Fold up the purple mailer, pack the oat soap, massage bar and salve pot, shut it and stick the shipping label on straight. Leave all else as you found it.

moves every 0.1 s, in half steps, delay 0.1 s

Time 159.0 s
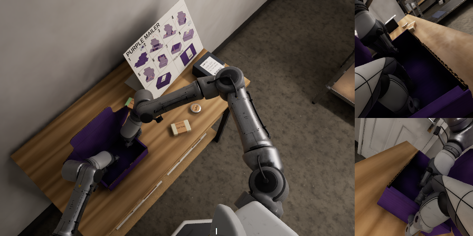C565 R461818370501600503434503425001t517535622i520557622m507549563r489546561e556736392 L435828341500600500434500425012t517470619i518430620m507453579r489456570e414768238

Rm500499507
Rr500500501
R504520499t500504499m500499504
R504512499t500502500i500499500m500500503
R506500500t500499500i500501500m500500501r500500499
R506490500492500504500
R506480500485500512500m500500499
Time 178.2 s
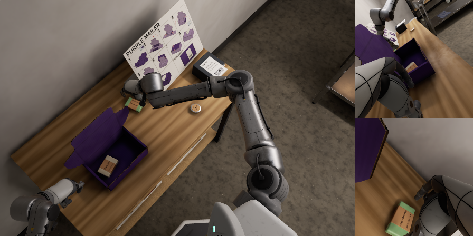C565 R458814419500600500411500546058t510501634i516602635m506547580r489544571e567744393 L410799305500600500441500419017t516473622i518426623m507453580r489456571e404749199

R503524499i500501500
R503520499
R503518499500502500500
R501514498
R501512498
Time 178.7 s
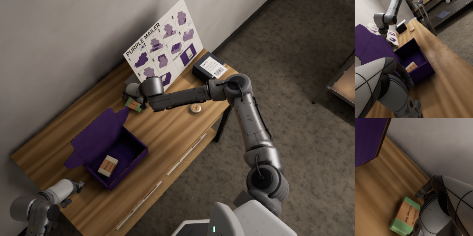C565 R459821419500600500412500547067t509493634i516608636m506547580r489544571e566749392 L410799305500600500441500419017t516473622i518426623m507453580r489456571e404749199

R501510498
R503508499
R503504499
hold
hold
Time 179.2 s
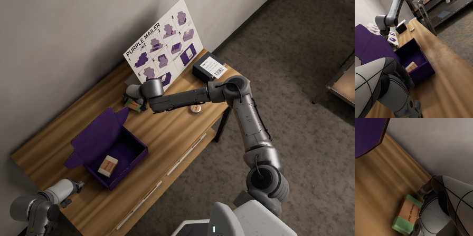C565 R458824419500600500412500547067t509493634i516608636m506547580r489544571e566750392 L410799305500600500441500419017t516473622i518426623m507453580r489456571e404749199

hold
hold
hold
R504496499
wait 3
Rt500503500i500497500
Rt501504500i500495500
Rt501504500
Rt501504500i500496500
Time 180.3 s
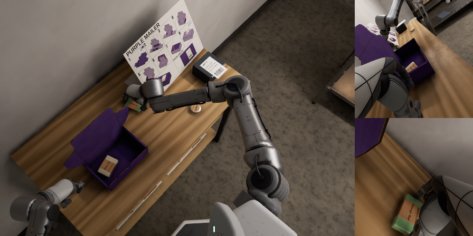C565 R459824419500600500412500547062t510497634i516604636m506547580r489544571e566750392 L410799305500600500441500419017t516473622i518426623m507453580r489456571e404749199

Rt501504500i500496500
Rt501504500i500496500
Rt501504500i500496500
Rt501504500i500496500
Rt501504500i500496500
Rt500499500i500501500
Rt500509500i500491500m500500499r500500499
Rt501520500i501481500m501500497r500500497
Rt502528498i502473498
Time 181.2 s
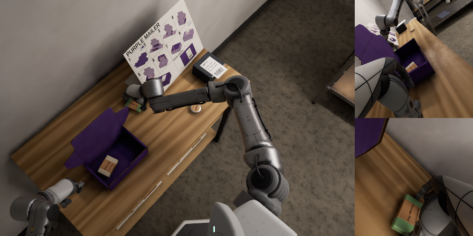C565 R459824419500600500412500547051t511504634i516597636m506547579r489544571e566750392 L410799305500600500441500419017t516473622i518426623m507453580r489456571e404749199

Rt501527498m500500496r500500497
Rt502528498i502473498m500500497r500500497
Rt501528498m500500497r500500497
Rt501528498m500500497r500500497
R501500496t501528498m500500497r500501497
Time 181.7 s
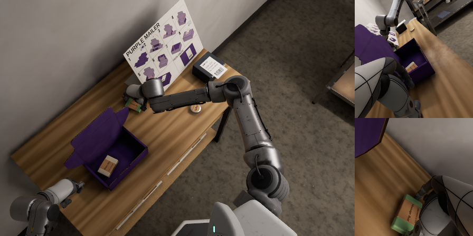C565 R459824419500600500412500547049t511506634i517596636m507547574r489544566e566750392 L410799305500600500441500419017t516473622i518426623m507453580r489456571e404749199

Rt501528498m500500497r500501497
Rt501528498m500500497r500501497
R503500499t501528498i501472498m500500497
Rt501528498m500501497r500501498
Rt501528498
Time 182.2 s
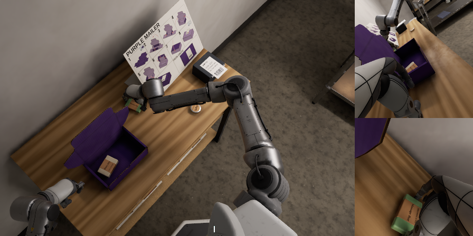C565 R459824419500600500412500547049t511506634i517596636m507547569r489545561e566750392 L410799305500600500441500419017t516473622i518426623m507453580r489456571e404749199

R503490499t501528498m500501499r500502499e493490502
R503472499t501528497m500501499
R501450498t502528497
R501430498t502528497
R506416494500498500500t502527497
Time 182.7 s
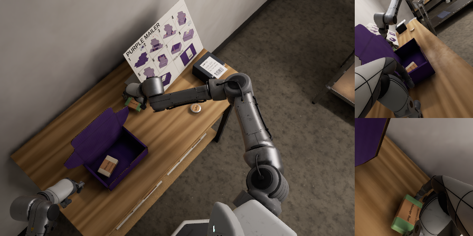C565 R459819419500600500412500547050t511506634i516596636m507549567r489547560e567746393 L410799305500600500441500419017t516473622i518426623m507453580r489456571e404749199

R512406483t501527498
R529418465t501527498
R547444442t501527498e545466505
R562472424t501527498e554480501
R567490415t501528498e558490498
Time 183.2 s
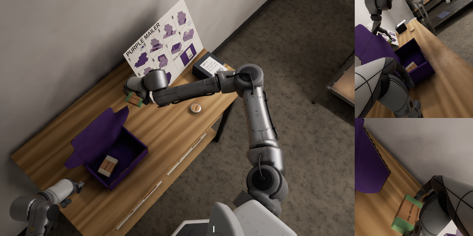C565 R464799412500600500411499546050t511506634i516596636m507549567r489547560e576735395 L410799305500600500441500419017t516473622i518426623m507453580r489456571e404749199

R565500412498498499500t501528497e554494497
R562504411t501528497
R540504408t501528497
R503506404t501528498
R464510406t501528498
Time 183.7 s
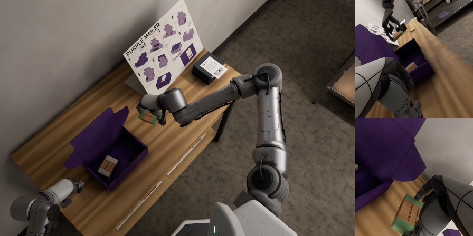C565 R479798390499600501411499546050t511506634i516596636m507549567r489547560e590734394 L410799305500600500441500419017t516473622i518426623m507453580r489456571e404749199

R438512416499498497500t501528498
R426512426t501528498e398532497
R424510430500498500500t501528497
R433506435t501528497
R446506446t501528497
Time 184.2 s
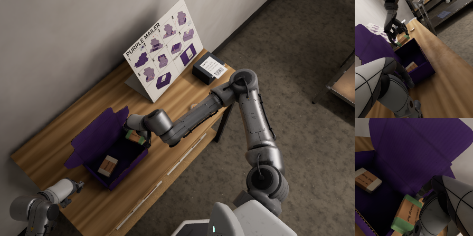C565 R462801367500600500410500545050t511506634i516595636m507549567r489547560e564745393 L410799305500600500441500419017t516473622i518426623m507453580r489456571e404749200

R464502463t501528498
R485500482t501528498
Rt501528498
Rt501528497
Rt501528497
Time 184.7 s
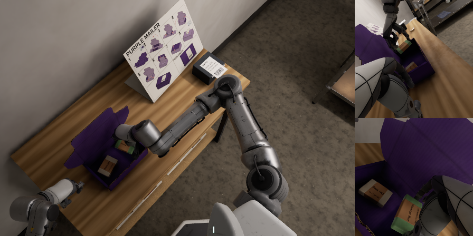C565 R455802360500600500410500544050t511506634i516595636m507549567r489547560e557747391 L410799305500600500441500419017t516473622i518426623m507453580r489456571e404749199

Rt501528497
R500504500t501528498
R499534504t501528498
R496562507t501528498e497536491
R497568508t501528497e498540489
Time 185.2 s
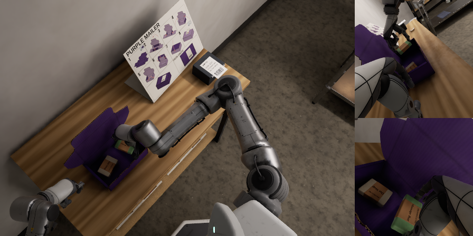C565 R455805361500600500410500544050t511506634i516596636m507549567r489547560e557749391 L410799305500600500441500419017t516473622i518426623m507453580r489456571e404749199

R499558504t501528497e499538489
R502546501t501528497e499530491
R503536499t501528498
R503528499t501528498
R503520499t501528498
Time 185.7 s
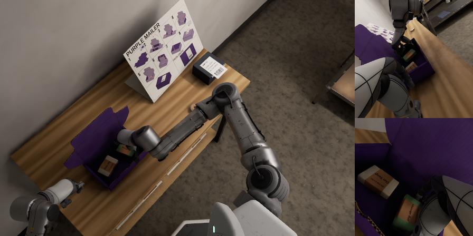C565 R454820362500600500410500544050t511506634i516596636m507549567r489547560e557758388 L410799305500600500441500419017t516473622i518426623m507453580r489456571e404749199

R503510499t501528497
Rt501528497
Rt501528497
Rt501528498
Rt500521499i501479499
R503498499t500507500i500493500
R503496499t500499500i500501500
hold
R502490501
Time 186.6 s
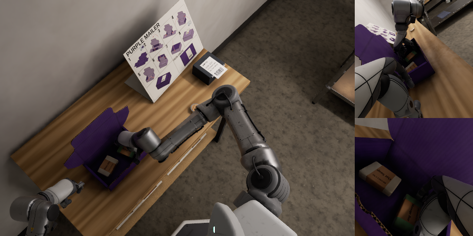C565 R454823362500600500410500544052t511504634i516597635m507549567r489547560e558760388 L410799305500600500441500419017t516473622i518426623m507453580r489456571e404749200

R504468499500496500500t500499500i500501500
R506444496500492500500t500498500i500503500
R508420494500488500500t499497500m500500501e504440518
R513408498500484500500i500502500m500499506r500498505
R533414513500482500500t500499500
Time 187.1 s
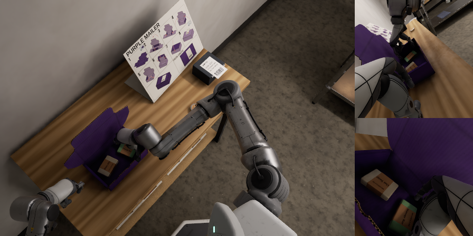C565 R455812361500600500408500540056t511502634i516600636m507549567r489547560e559752390 L410799305500600500441500419017t516473622i518426623m507453580r489456571e404749199

R557432532498482499500m500500506r500499506
R577464547498482499500m500500506r500499506
R585488556500482500500m500500506r500499505
R588502559500484500500m500499505r500498504e599456502
R587506561498486499500r500499502
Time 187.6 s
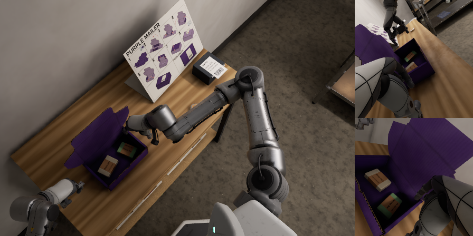C565 R472799372499600501403499523057t510501634i516600636m507548578r489544570e584735394 L410799305500600500441500419017t516473622i518426623m507453580r489456571e404749199

R588504559498484499500
R588504559498484499500
R586504558500486500500
R586504558501486498500
R586504558501484498500
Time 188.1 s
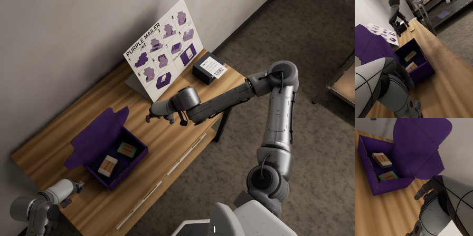C565 R492800386499600500401499510056t510501634i516600636m507547580r489543571e603725391 L410799305500600500441500419017t516473622i518426623m507453580r489456571e404749199

R584504558498484499500
R584504558498486499500
R586504558501486498500
R586504557501486498500
R581504553501484498500e519480487
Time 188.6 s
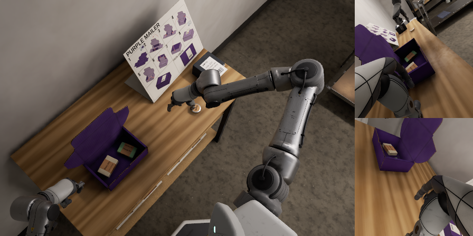C565 R517802404499600500400499495056t510501634i516600636m507547580r489543571e620712383 L410799305500600500441500419017t516473622i518426623m507453580r489456571e404749200

R569504546501486498500
R556502536501488498500
R533500520
hold
hold
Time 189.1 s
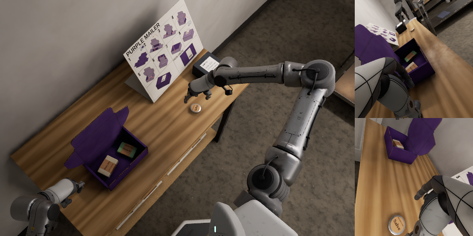C565 R532803414499600500401499486056t510501634i516600636m507547580r489543571e623710381 L410799305500600500441500419017t516473622i518426623m507453580r489456571e404749200

hold
hold
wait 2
R499500496
hold
hold
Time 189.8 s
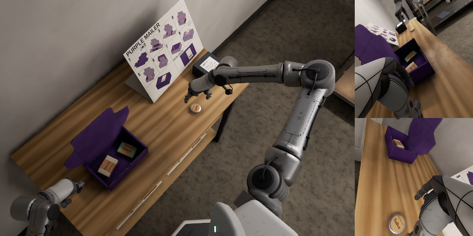C565 R532803414500600500401500486056t510501634i516600636m507547580r489543571e623710381 L410799305500600500441500419017t516473622i518426623m507453580r489456571e404749200

hold
R503540503t501504500i500497500
R504578508t501505500i500496500
R502584507498500499500t501505500i500496500
R501568503t501504499i500496499
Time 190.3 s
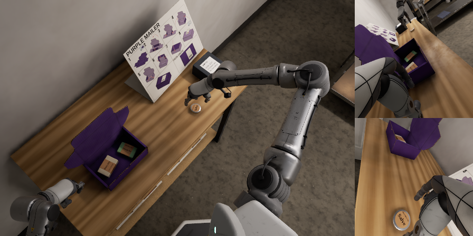C565 R532813415500600500401500486051t511505634i516597636m507547580r489543571e620715383 L410799305500600500441500419017t516473622i518426623m507453580r489456571e404749200

R503548499t500505500i500496500
R503532497t501513500i501488500m500500498r500500498
R501516496t500501500i500499500m500500501r500500501
Rt500498499i500502499m500500501r500500501
Rt499494499
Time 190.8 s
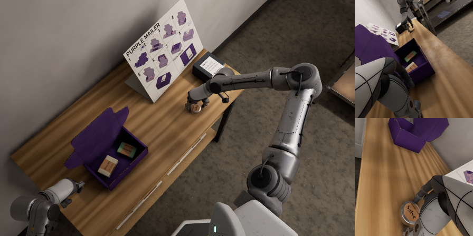C565 R532824415500600499401500486041t512511633i517591635m507547580r489543571e617721385 L410799305500600500441500419017t516473622i518426623m507453580r489456571e404749200

R501498498
Rt500500498i500499498
R501500496t501504495i500495495
R501502496t501504495
R501504498t501505495i499495495
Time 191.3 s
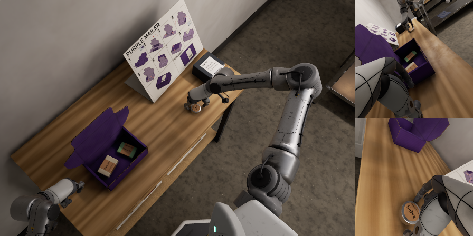C565 R532824415500600499401500486040t513511630i517590631m507547580r489543572e617721385 L410799305500600500441500419017t516473622i518426623m507453580r489456571e404749200

R501504498t501505495i499496495
R501504498t501505495i500496495
R501504498i501496496
R499504496i501495498e487500506
R499504496t500501499i500495499e490502505
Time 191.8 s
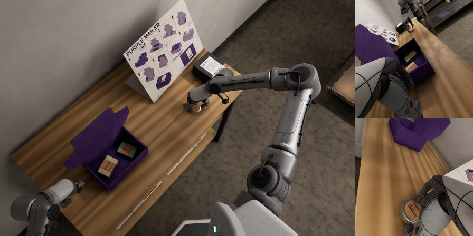C565 R532826415500600499401500486030t514518623i516583624m507547580r489543572e617722386 L410799305500600500441500419017t516473622i518426623m507453580r489456571e404749200

Rt500502500i500496500e495506503
Rt500503500
Rt500502502i501497499m500500499r500500499
Rt500508501i501491497m500500497r500500497
R501494498t500513499i502486495m500500496
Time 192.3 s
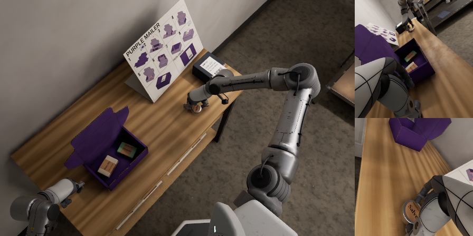C565 R532826415500600499401500486028t514519624i517579623m507547579r489543571e616722386 L410799305500600500441500419017t516473622i518426623m507453580r489456571e404749200

R501480498500498500500t501515498i502486496r500500497
R501462498502496501500t501515496i502486496m500500497r500500497
R501440498502494501500t501515496m500500497r500500497
R499422496500492500500t501515496m500500497r500500497
R496408492498490499500t501514497i502486496m500500497r500500497
